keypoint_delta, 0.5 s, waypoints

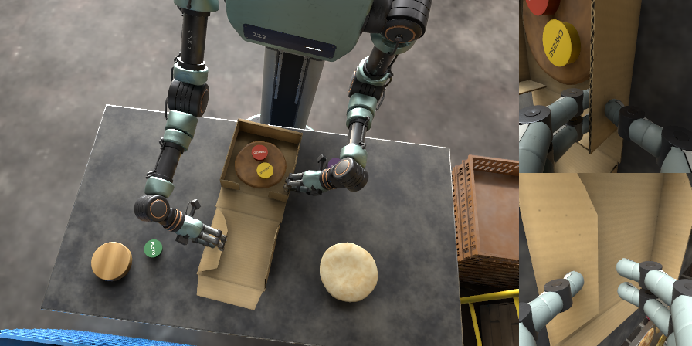R -89 1125 232, 67 70 -24, 70 -70 -10, 29, tips 0 -28 148, 12 17 147, -12 18 147. L 135 1119 408, -57 81 14, 79 59 -19, 0, tips 0 7 144, 12 -8 147, -12 -9 146. Base. Camera 1172, 3 93 38, 100 -3 0

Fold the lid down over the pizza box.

R429479519525483511503489493t500508498i500500500m500500500 L500499500499501499499501499t500483491i500518491m500515492 B500500500
